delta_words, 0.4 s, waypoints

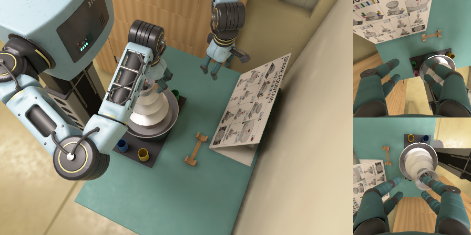R -63 716 442, -1 100 8, -92 -4 39, 40, tips 19 -29 131, 19 27 131, -19 27 131, -19 -27 131. L 142 742 515, 0 100 -1, -64 0 -77, 50, tips 19 33 131, 19 -33 131, -19 -34 131, -19 33 131. Base. Camera 1143, 1 91 41, 100 -1 0

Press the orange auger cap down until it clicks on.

R right 48 down 11 near 82 cw 20 tipleft 2 open 3t500500500i500502500m500502499r500499500 L right 0 tipaway 0 open 1t500500501i500500501m500500500r500501500 B500500500
